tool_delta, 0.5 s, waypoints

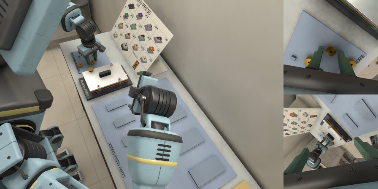R 35 530 364, -22 73 65, -20 62 -76, 110. L -198 759 705, 0 100 0, -68 0 -73, 37. Base. Camera 1631, 9 83 55, 99 -10 0

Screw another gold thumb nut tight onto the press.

R500501500500500500500 L500500511500500500500 B500500500
